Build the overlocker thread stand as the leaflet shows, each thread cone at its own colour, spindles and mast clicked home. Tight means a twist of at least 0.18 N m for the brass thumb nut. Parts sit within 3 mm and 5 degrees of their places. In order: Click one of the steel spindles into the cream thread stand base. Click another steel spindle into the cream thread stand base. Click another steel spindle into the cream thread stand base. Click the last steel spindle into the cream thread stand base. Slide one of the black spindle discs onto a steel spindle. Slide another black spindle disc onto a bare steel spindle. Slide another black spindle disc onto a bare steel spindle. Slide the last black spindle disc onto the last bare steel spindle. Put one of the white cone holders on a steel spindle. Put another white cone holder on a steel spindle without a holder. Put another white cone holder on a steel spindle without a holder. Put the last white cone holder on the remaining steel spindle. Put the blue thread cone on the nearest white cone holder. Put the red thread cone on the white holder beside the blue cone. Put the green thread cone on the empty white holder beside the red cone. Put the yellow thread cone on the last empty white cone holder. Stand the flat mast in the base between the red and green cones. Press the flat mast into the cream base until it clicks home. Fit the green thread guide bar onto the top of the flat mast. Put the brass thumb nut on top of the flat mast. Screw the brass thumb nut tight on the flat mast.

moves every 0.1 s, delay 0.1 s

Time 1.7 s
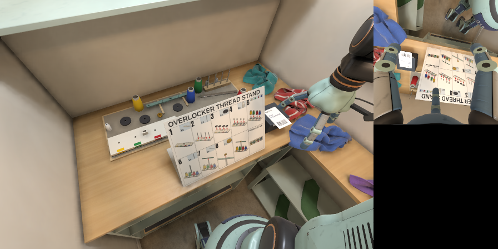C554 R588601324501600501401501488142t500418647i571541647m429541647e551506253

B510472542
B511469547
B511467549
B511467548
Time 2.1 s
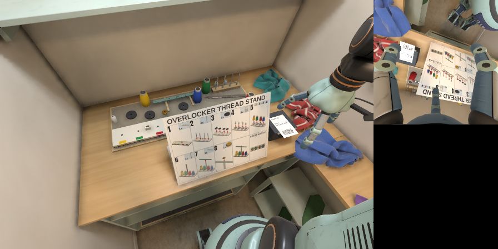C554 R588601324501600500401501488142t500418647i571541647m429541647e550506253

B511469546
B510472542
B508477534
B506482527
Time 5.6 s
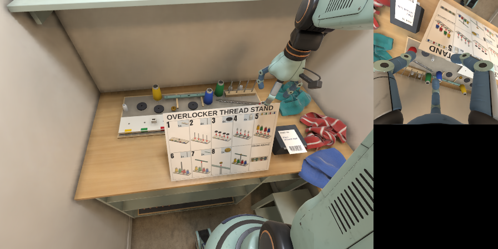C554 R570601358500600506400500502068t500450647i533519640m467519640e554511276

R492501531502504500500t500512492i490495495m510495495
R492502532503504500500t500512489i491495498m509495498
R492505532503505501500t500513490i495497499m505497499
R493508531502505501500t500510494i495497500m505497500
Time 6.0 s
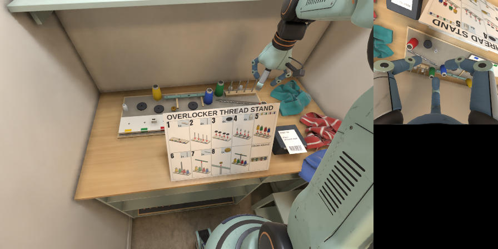C554 R567601372500600508400499508040t500465637i521512633m479512633e554516286

R494513530502504500500t500507497i496498500m504498500
R495516529503504500500t500505499
R497518527503505501500t500505500i498499500m502499500
R497520526502505501500t500504500
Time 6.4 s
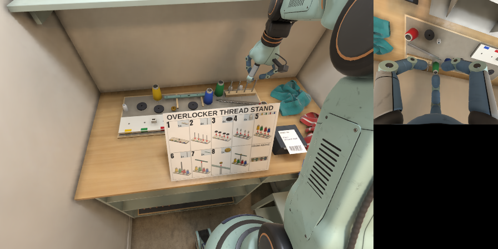C554 R564607385500599511401498515027t500475633i517510633m483510633e555522297

R497522525502504500500t500504499i498498499m502498499
R497522525503504500500t500507497i492495495m508495495
R498522525503505501500t500502499i497498498m503498498
R498522524502505501500t500505498i493496496m507496496
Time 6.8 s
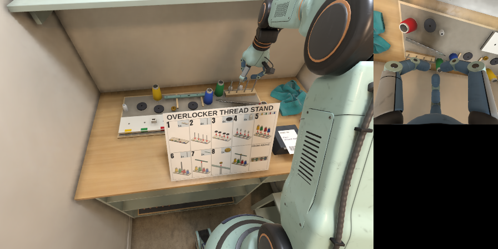C554 R563617396500599514403497522016t500481631i513507630m487507630e555530307

R498522524502504500500t500499502i505503503m495503503
R497523525502504500500i505503503m495503503
R497523525502504500500
R498522524502504501500
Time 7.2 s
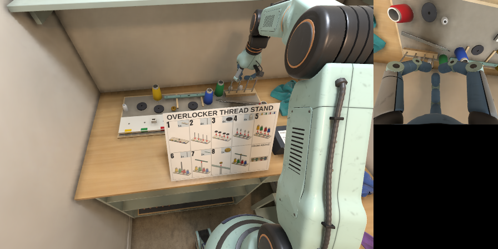C554 R563625406500599516404496528018t500482632i514508631m486508631e555537314

R498521524502504501500
R497522525502504500500
R497523525502503500500
R497522524502503500500
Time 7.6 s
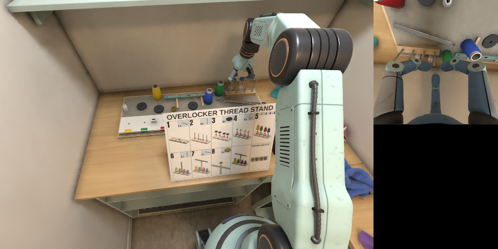C554 R561636418501598518406494534022t500481633i516509632m484509632e555553325

R498519521502503500500
R498516518502502501500
R499512514
R500509510501501500500
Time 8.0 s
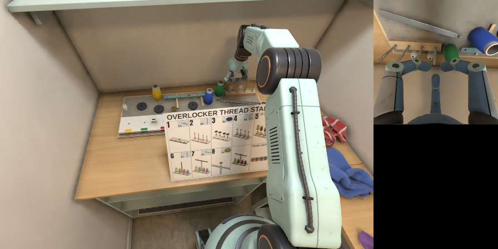C554 R560644427500598520407493537022t500481633i516509632m484509632e554564331

R500505505
R499503503
hold
R500500500
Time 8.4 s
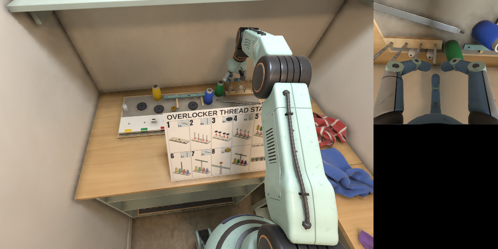C554 R560646430501598521408493538022t500481633i516509632m484509632e554567332

hold
hold
hold
R503504499
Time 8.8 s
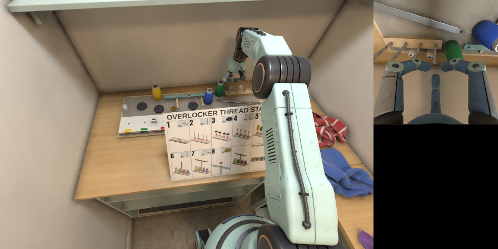C554 R560646430501598521408493538022t500481633i516509632m484509632e554567332

R505509498
R503516498
R501521500
R500524500
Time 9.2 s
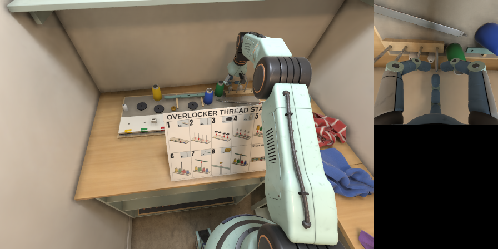C554 R562652429501598521408493538022t500481633i516509632m484509632e555569333

R500525500
R500522500
R500516500
R500510500
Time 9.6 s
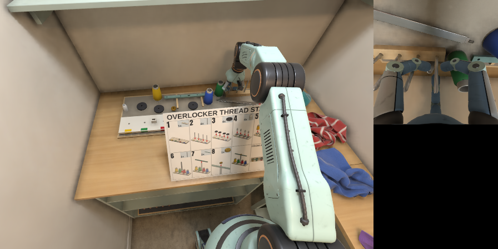C554 R562662429501598521408493538022t500481633i516509632m484509632e555573334

R500506500
hold
R500501500500501500500
hold
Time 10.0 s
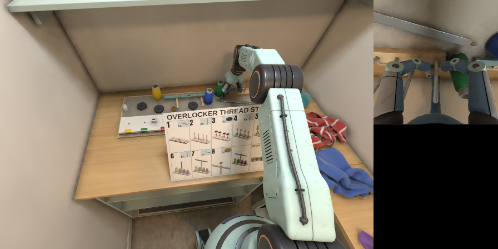C554 R562663429501598521408493538022t500481633i516509632m484509632e555574334

hold
Rt500506500i496498500m504498500
hold
Ri496498500m504498500
Rt500505500i496497500m504497500
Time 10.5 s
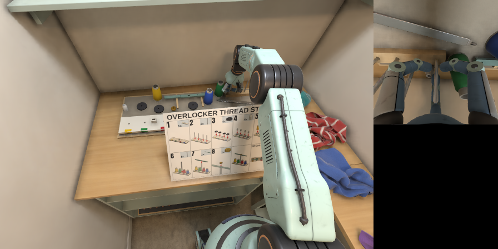C554 R562663429501598521408493538014t500486633i514508633m486508633e555574334

Rt500504500i496497500m504497500
Rt500505500i496497500m504497500
Rt500505500i495498500m505498500
Rt500500499i500500499m505498500
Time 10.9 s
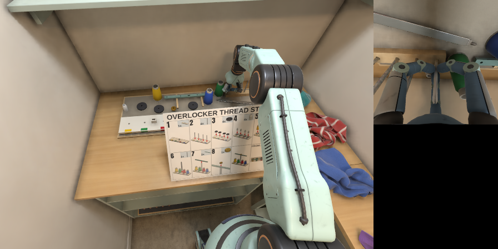C554 R562663429501598521408493538005t500490633i510506633m491505633e555574334

Rt500502498i497498498m502499498
Rt500504496i494496495m505497495
Rt500506496i492495494m505497494
Rt500505497i493496495m505497496
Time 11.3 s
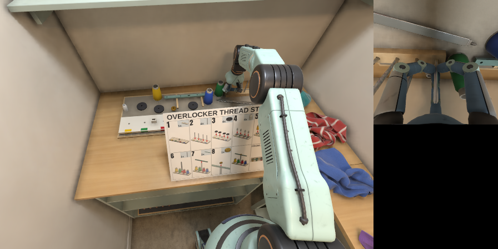C554 R562663429501598521408493538003t500491632i510505633m492504632e555574334

hold
hold
R500494500
R500487499
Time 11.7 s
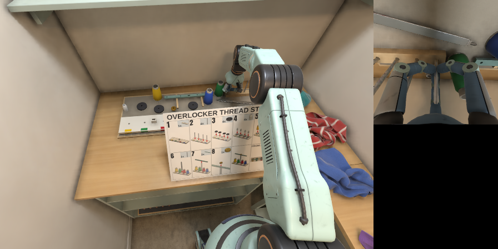C554 R562663429501598521408493538003t500491632i509506633m492504632e555574334

R497478496500499500500
R492471492500497500500
R481472480499496499500
R471478468499494499500
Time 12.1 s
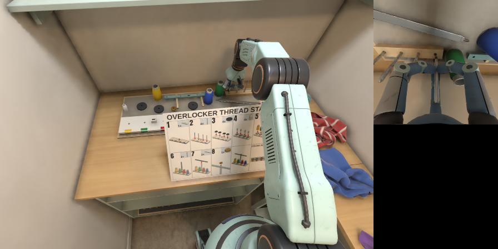C554 R559653426501598521407493536003t500492632i509506633m492504632e553562330

R463484463499493500500i493495494m506498496
R460488463498493500500t500505497i492494494m507497495
R458493468498492499500t500506496i492493493
R453496472498491499500i491493493m508496495
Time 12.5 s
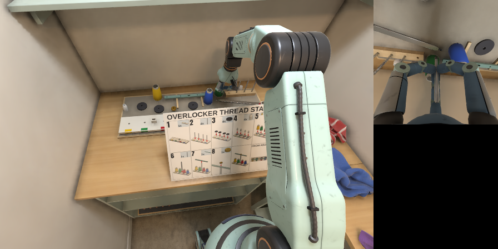C554 R543647411499598520404494526002t500492632i509505632m492504632e545545320

R451498476497491500500m507496495
R450499478497491500500
R449499480498491500500t500505497i492494494m506498496
R449499481498491499500t500504497i494495495m504499497
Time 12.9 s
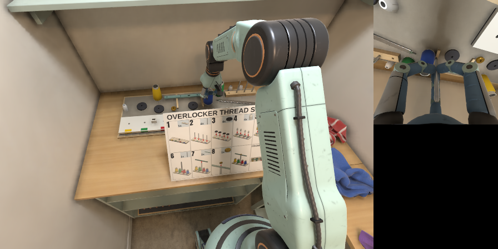C554 R521646400498599516401496513002t500492632i509505632m493504631e535541316

R449500481498491499500i493495494m505498497
R448501480498490500500i494495495
R449501480498490500500m505498497
R449501481498491500500
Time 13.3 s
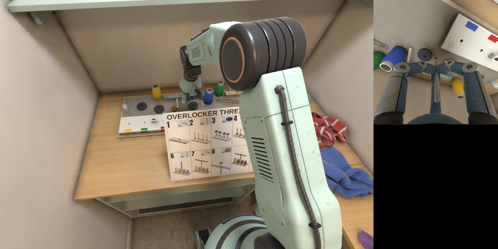C554 R498646392497599514400497498002t500491632i509505632m492504632e525541313

R449502482498491500500
R448503483498490500500
R448505484498491500500
R447507486498491500500
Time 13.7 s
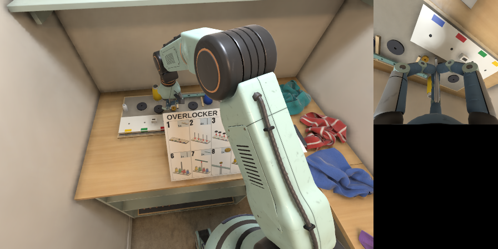C554 R475647384496599510401498484003t500491632i509505632m492504632e513545311

R447509487498491500500
R448510488498492500500
R449510489499493500500
R450511490499493500500
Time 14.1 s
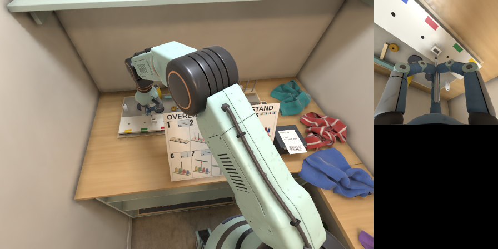C554 R452651378496600507404498472003t500491632i509505632m492504632e501556311

R456510491499494500500
R463508492499495500500i493495494
R472506494
R480505496500498501500
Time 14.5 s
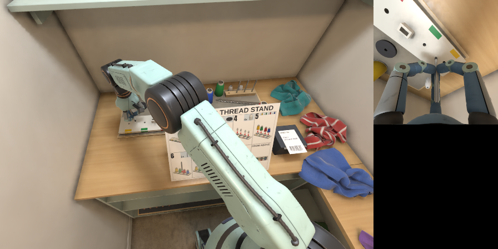C554 R434655375497600505407499464002t500491632i509505632m492504632e491569310

R489502498
R495501499
hold
hold
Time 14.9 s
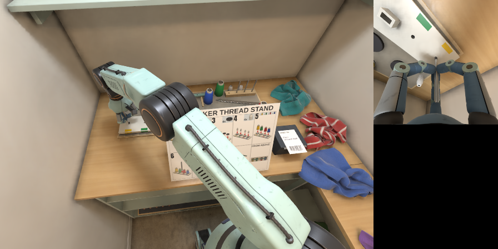C554 R429656374496600505407498463002t500491632i509505632m492504632e490572310

hold
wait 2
R499501502
R498503503
R498505503
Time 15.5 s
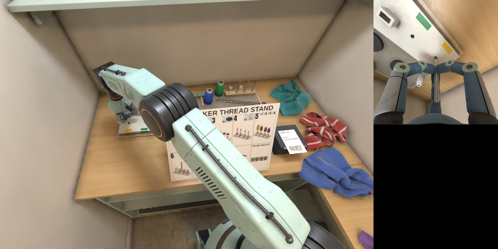C554 R429656374496600505407498463002t500491632i509505632m492504632e489573310

R498505503
R498504502
R499503500
R500503500
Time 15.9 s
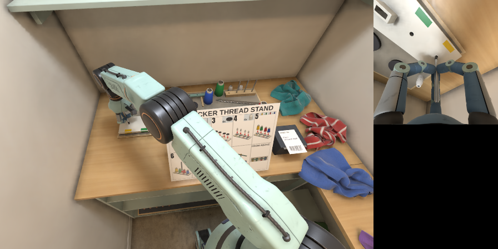C554 R428658375496600505407498463002t500491632i509505632m492504632e489576311

R500503500
R500503500
R500504500
R500505500
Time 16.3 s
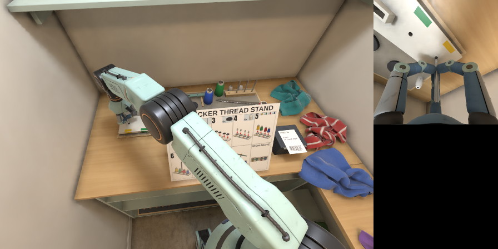C554 R428659375496600505407498463002t500491632i509505632m492504632e489577311

R500505500i492494494m504498498
R500503500
hold
hold
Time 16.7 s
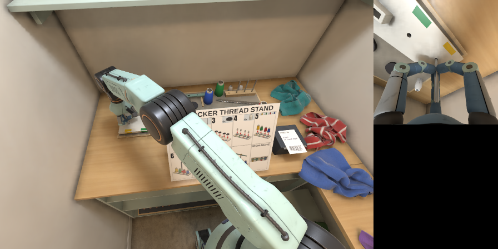C554 R428661375496600505407498463003t500491632i509505632m492504632e488578311

R500503500t500505497i492494493m505498497
R500505500
R500506500m505497497
R500507500t500506497i491493493m506497496
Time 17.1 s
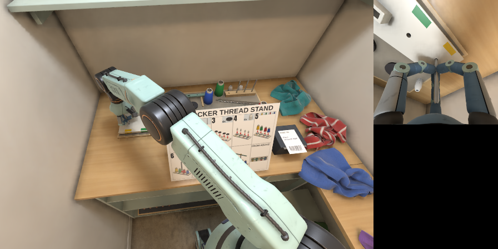C554 R428662376496600505407498463002t500491632i509505632m492504632e488578311

R500507500t500506496m507497496
R500508500
hold
hold
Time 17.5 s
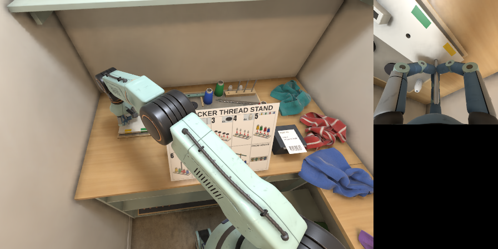C554 R428662376495600506407498463002t500491631i509505631m492504631e488578311

R500506501t500505498i493495496m505498498
R500504501t500502499i497498498m502499499
R500503501t500499500i501500500m499501500
R500500501t500497500i503502500m497502500
R500493500t500495500i504502500m495503500
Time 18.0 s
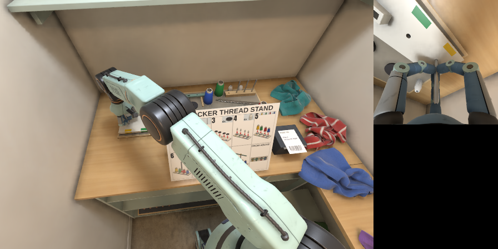C554 R428662375496600505407498463004t500490631i510505632m491504631e488578311

R499482500t500490501i507504501m492505501
R499470500t500493501m494504501
R502463501i503502501
R513464505500502500500
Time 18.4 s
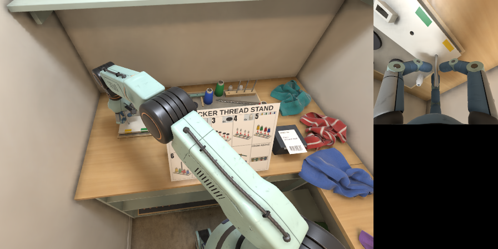C554 R428653375496600505407498463020t500482632i516509632m484508632e489573310

R526471510500504500500
R539483515500506500500
R547496518501507500500
R551500520501509500500
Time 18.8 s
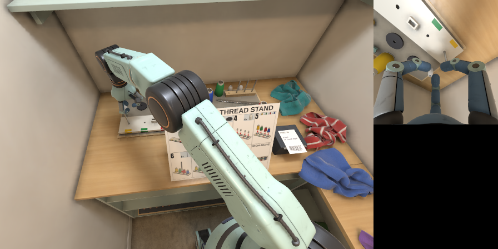C554 R441642380496600506405498470021t500481633i516509633m484509632e499560312

R552500520501510501500
R551501520501510501500
R552501520502511500500
R551500520502511500500
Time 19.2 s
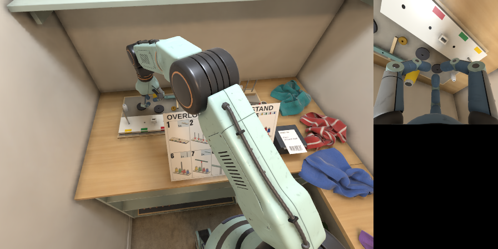C554 R464643389495599509401497484021t500481633i516509633m484509632e511551314

R551500521501511500500
R552500521501512500500
R551500520502512501500
R551500519502512501500
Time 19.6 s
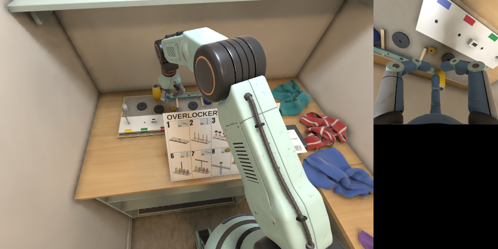C554 R487643398496599512400496502021t500481633i516509633m484509632e522548317

R551500520502512500500
R551501520502512500500
R551500520502512500500
R552500520501512500500
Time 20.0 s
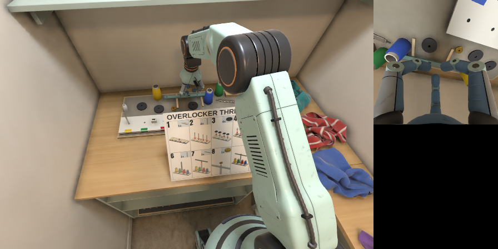C554 R510643407497599515402494520021t500481633i516509633m484509632e532548320

R551500520501512501500
R551500521502511501500
R552500521502511500500
R551501519502511500500
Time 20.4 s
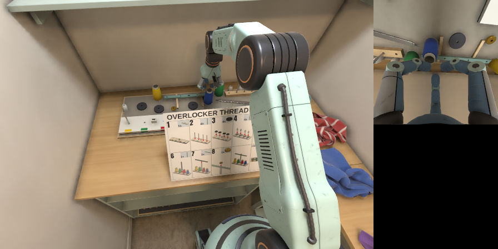C554 R533643415499598517407492536021t500481633i516509633m484509632e543552325

R551500520502510500500
R551500520501510500500
R550500520501509501500
R543501517502507500500
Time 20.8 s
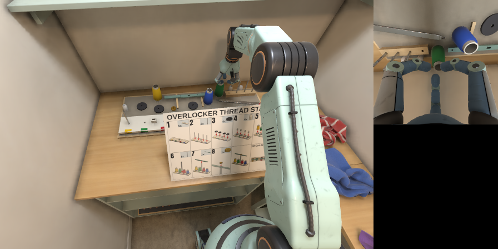C554 R555643424501598519414491550021t500481633i516509633m484509632e553560329

R537501514502506500500
R528500511501504500500
R521500509501503500500
R512500505
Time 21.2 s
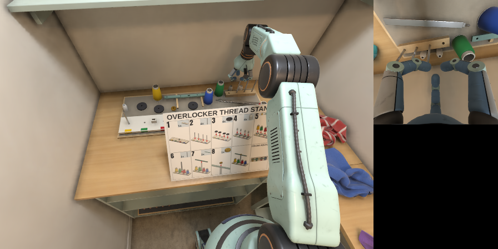C554 R570643430502598520418490557021t500481633i516509633m484509632e559569332

R505500502500501500500
hold
hold
hold
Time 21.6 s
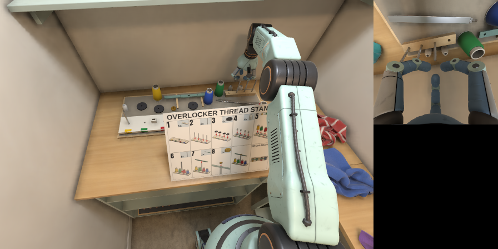C554 R573643431502598521419489558021t500481633i516509633m484509632e560570333

R501505499
R502512498
R502520498
R502527499
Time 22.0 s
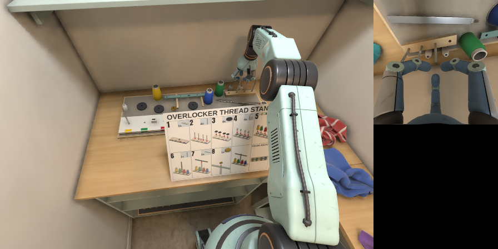C554 R573646430502598521419489558021t500481633i516509633m484509632e560571333

R501529500
R500529500
R500524500501500499500
R500519499
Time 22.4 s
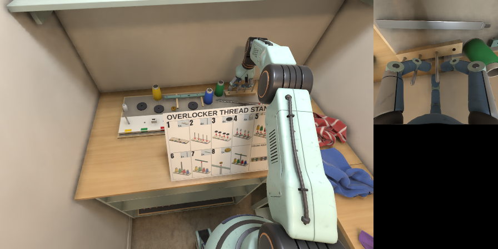C554 R573659430502598521419490558021t500481633i516509633m484509632e561576334

R500511500
R500507500
hold
hold
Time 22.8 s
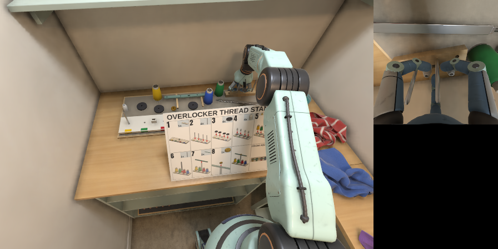C554 R573663430503598521419490558021t500481633i516509633m484509632e561577335

hold
Rt500505500i496498500m504498500
hold
Rt500505500i496498500m504498500
Rt500504500i495497500m504498500
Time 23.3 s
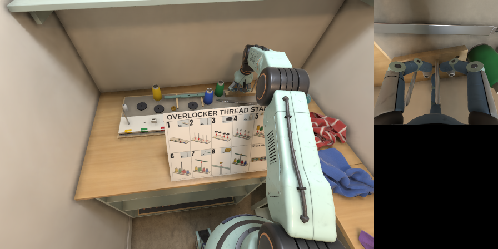C554 R573663430503598521419490558014t500486633i513508633m487507632e561577335

Rt500504500m504498500
Rt500504500i495497500m504498500
Rt500504500i495497500m504498500
Rt500499500i500500499m504498500
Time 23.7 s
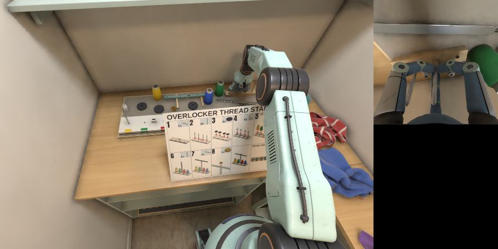C554 R573663430503598521419490558005t500490633i509505633m490505633e561577335

Rt500502498i497498497m503498498
R500501500t500505496i493496494m506497494
Rm505497495
Rt500504497
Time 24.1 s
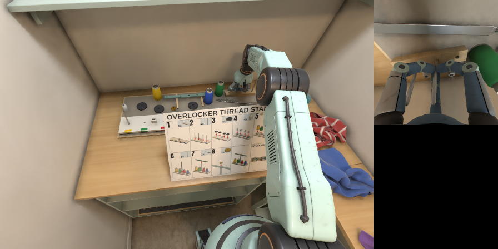C554 R573664430503598521419490558003t500490632i509505633m492505632e560577335

hold
hold
R500494500
R500488500
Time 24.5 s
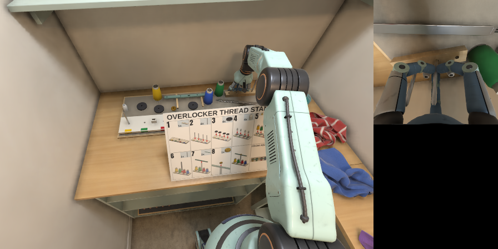C554 R573663430503598521419490558003t500491632i509505633m492505632e560576334

R497479498
R491472495499501500500
R477475486
R464481478498501500500
